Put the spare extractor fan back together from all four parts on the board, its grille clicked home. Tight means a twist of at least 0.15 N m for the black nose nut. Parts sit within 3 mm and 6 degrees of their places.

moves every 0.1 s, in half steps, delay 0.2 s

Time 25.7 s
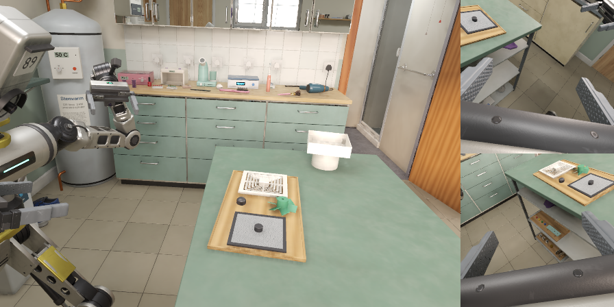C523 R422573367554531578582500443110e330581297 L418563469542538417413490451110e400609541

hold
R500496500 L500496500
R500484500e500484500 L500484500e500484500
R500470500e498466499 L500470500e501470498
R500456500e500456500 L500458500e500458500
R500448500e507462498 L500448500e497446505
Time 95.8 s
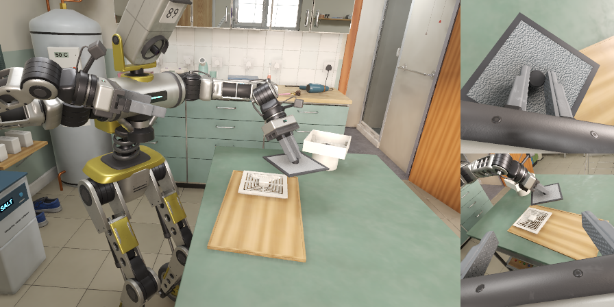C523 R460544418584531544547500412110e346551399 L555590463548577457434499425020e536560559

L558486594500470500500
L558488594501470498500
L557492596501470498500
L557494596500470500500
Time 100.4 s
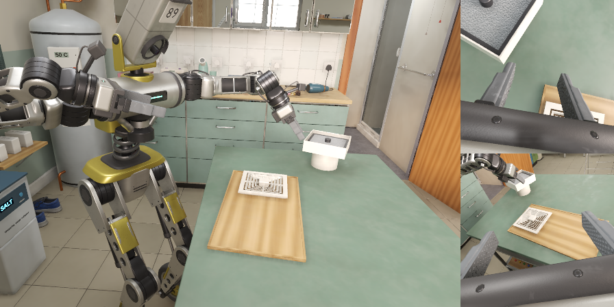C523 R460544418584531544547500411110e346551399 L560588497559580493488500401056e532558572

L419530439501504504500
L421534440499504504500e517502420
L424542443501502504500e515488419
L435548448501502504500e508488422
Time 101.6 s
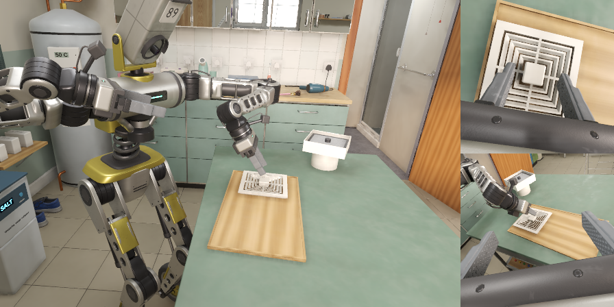C523 R460544418584531544547500411110e346551399 L531608474554584492484500401056e538558541

L504516499
L510530501
L512534501
L508532500
L506526500
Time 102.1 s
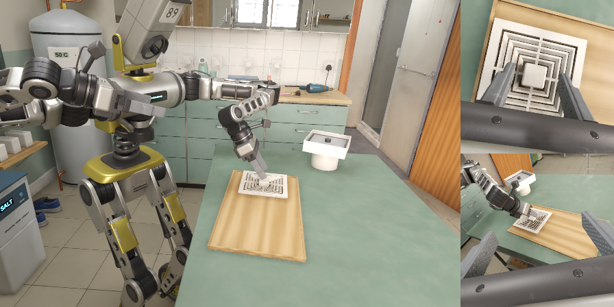C523 R460544418584531544547500411110e346551399 L532613474554584492484500401056e538561542

L506520500
L502512499
hold
L500500500
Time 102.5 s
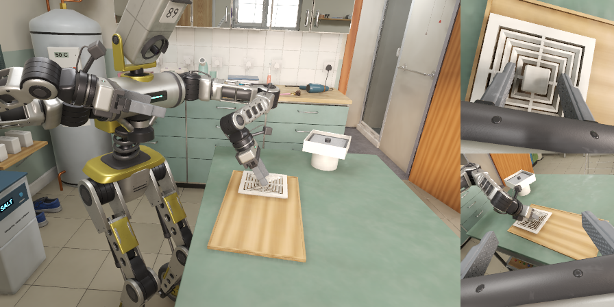C523 R460544418584531544547500411110e346551399 L533618474554584492484500401056e537563542

hold
L500498500500500500460
L500498500500500500460
L500500500500500500460
L500500500500500500490
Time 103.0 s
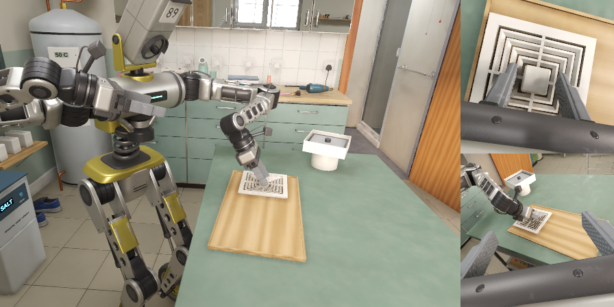C523 R460544418584531544547500411110e346551399 L533618474554584492484500401033e537563542

L500498500500500500490
L500482500500502500490
L503462503
L512436509500504500500
L522418520500506500500
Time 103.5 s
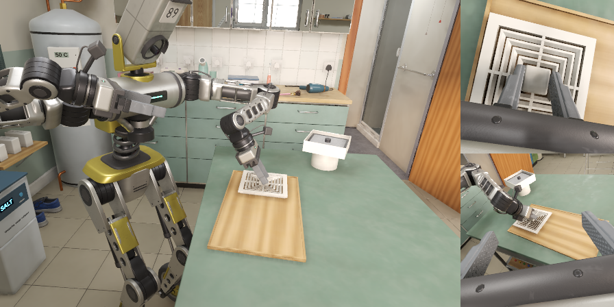C523 R460544418584531544547500411110e346551399 L534615474554584491483500401033e538561543

L534414534500508500500
L544420545500508500500e490462576
L555428552500508500500e484470585
L561438558500508500500e477480587
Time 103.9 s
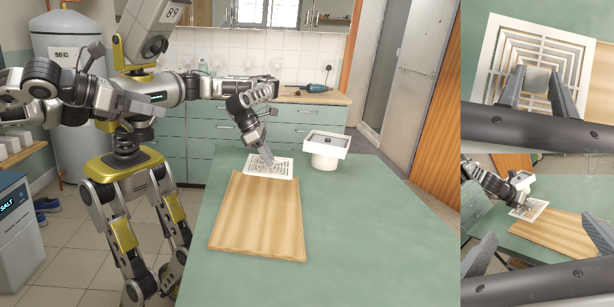C523 R460544418584531544547500412110e346551399 L539598480553584488479500402033e537553555

L566448563500508500500e471488586
L568456565500508500500
L571464568500508500500
L572470571500508500500
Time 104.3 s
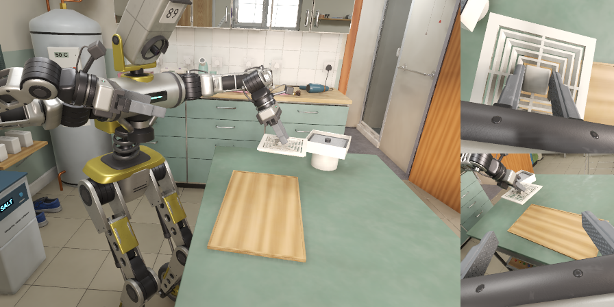C523 R460544418584531544547500412110e346551399 L553585492552584485473500404033e531550574

L574478571501508498500
L574484571501508498500
L576494574500508500500
L576500574500510500500
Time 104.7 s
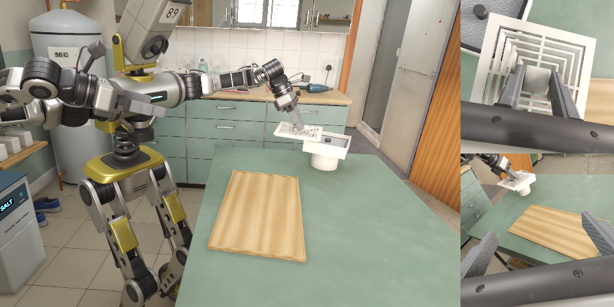C523 R460544418584531544547500412110e346551399 L568580507551584482467500406033e523552587

L574508573501510498500
L572516571501508498500
L569526568500508500500
L562530562500508500500
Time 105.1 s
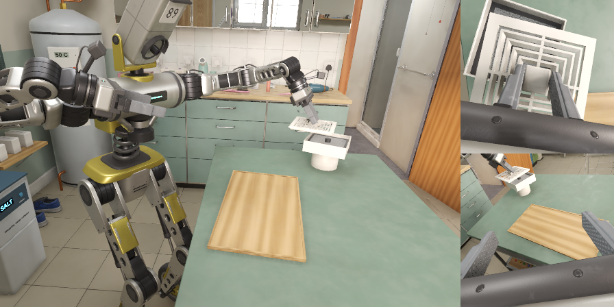C523 R460544418584531544547500411110e346551399 L585580523550584478460500408033e518554593

L547528548
L531522531501504498500
L515512514
L505502503
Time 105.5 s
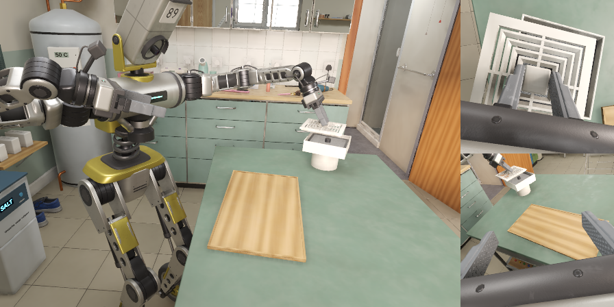C523 R460544418584531544547500411110e346551399 L597586535549584476456499410033e516555595

hold
hold
L499500481
L498502460
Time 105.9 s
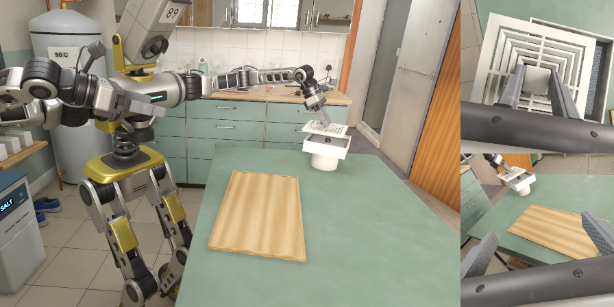C523 R460544418584531544547500411110e346551399 L598587536549584475455500411033e516555595

L497504450
L498504454
L497504464501498498500
L497506470
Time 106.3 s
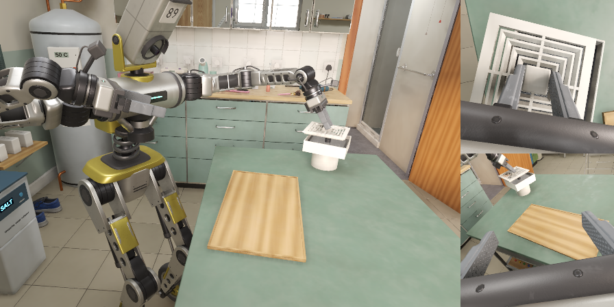C523 R460544418584531544547500411110e346551399 L598588528549584475455500411033e520555591

L499512481500500500500
L499516489
L499518496
L501516498
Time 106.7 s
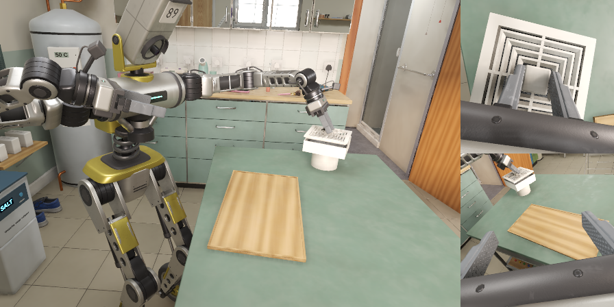C523 R460544418584531544547500411110e346551399 L597590523549584476456500410033e522555589

L501508498
hold
L500504500
hold
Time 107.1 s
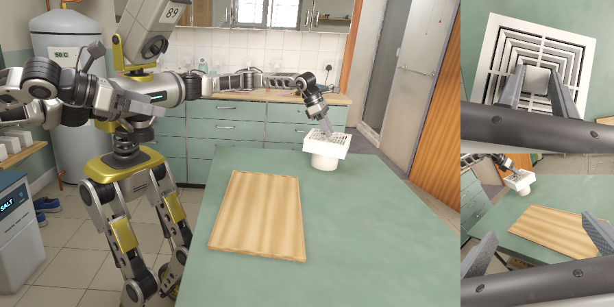C523 R460544418584531544547500411110e346551399 L597592522549583476456500410033e522556588

L500506500
L500512500
L500518500
L500524500
L500530500
L500534500
L500536500
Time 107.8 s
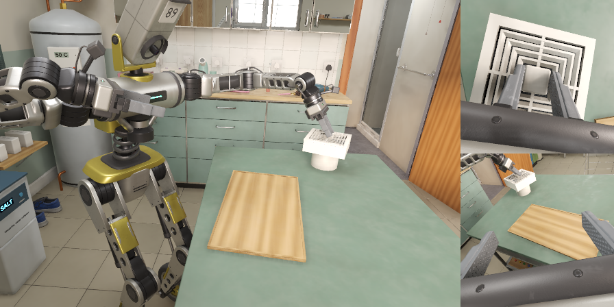C523 R460544418584531544547500411110e346551399 L597592522551582475456500410033e522556589

hold
hold
Re499500502 L500520500e503494497
L500506500
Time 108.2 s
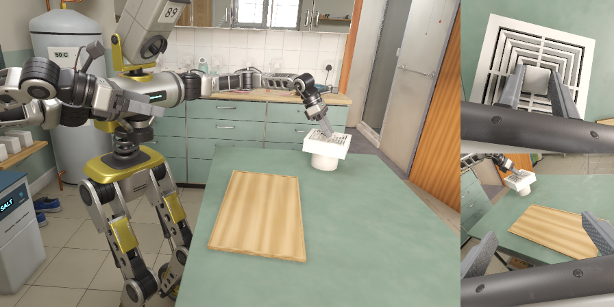C523 R460544418584531544547500411110e346551399 L597592522552582475456500410033e521556589

L501496498
L500490500
L498488499
hold
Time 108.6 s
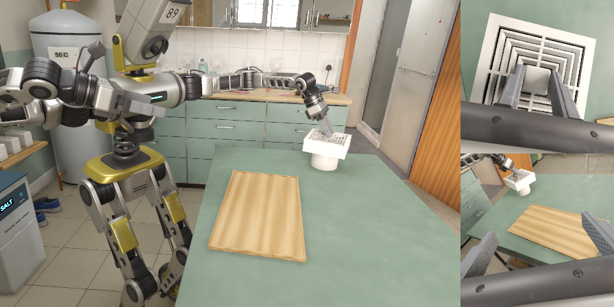C523 R460544418584531544547500411110e346551399 L597592522549584476456500410033e522555589

L500490500
hold
hold
L498500499
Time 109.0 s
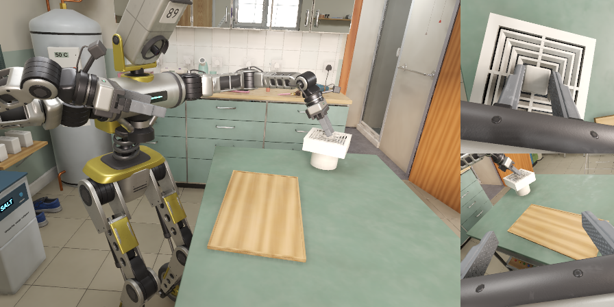C523 R460544418584531544547500411110e346551399 L597592522549584476456500410033e522555588

L498506499
hold
hold
hold
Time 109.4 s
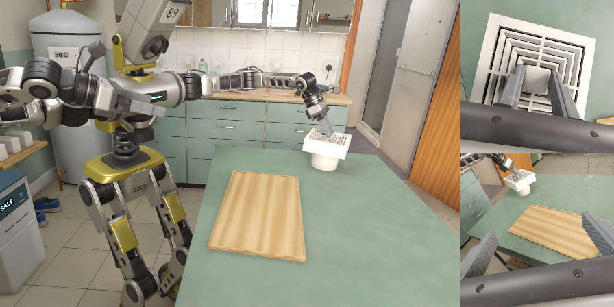C523 R460544418584531544547500411110e346551399 L597592522550583476456500410033e522555589

L500502500500500500517
hold
hold
L498502501501500502500
L498498499
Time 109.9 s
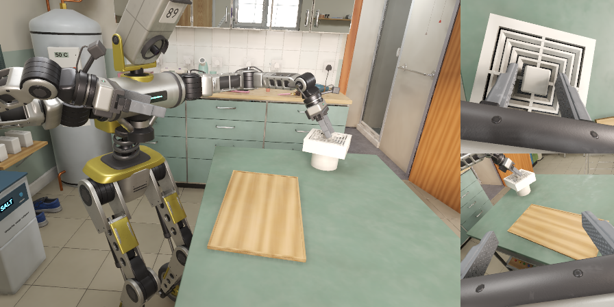C523 R460544418584531544547500411110e346551399 L597592522550583475456500410050e522555589

L500484500
L499468502500500500530
L493446504
L486428507
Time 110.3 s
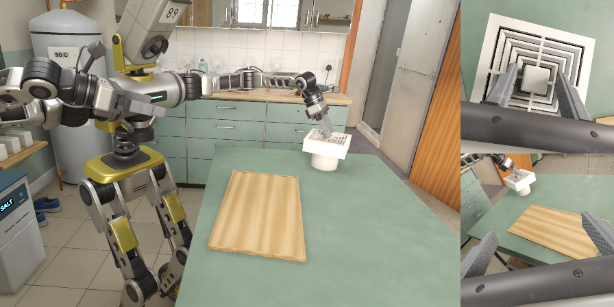C523 R460544418584531544547500411110e346551399 L597590522549584476456500410053e522554589

L481416509
L477412510
L474416512
L474424512
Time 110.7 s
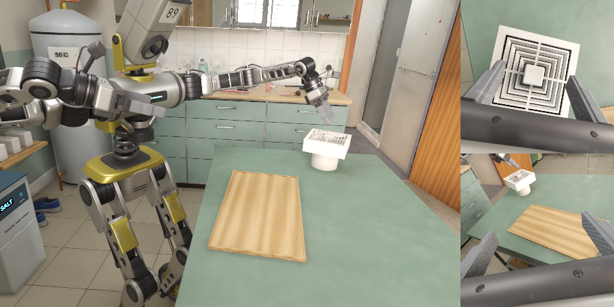C523 R460544418584531544547500411110e346551399 L594574524549583476456500410080e522552589

L479442511
L483462508
L491482504
L496494501
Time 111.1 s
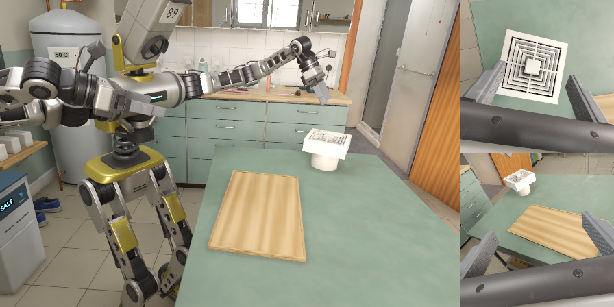C523 R460544418584531544547500411110e346551399 L589560526549583476456500410080e522550588

L501498498
L502500501
hold
hold
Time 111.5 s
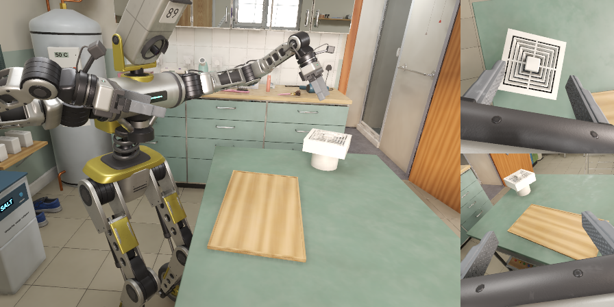C523 R460544418584531544547500411110e346551399 L588558527549584476456500410080e522550588

hold
hold
hold
hold
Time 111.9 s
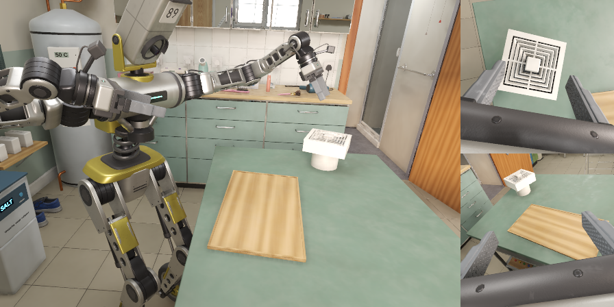C523 R460544418584531544547500411110e346551399 L588558527549584476456500410080e522550588

hold
hold
hold
hold
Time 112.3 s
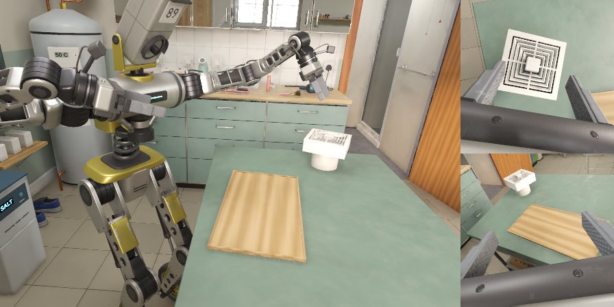C523 R460544418584531544547500411110e346551399 L588558527549584476456500410080e522550588

done
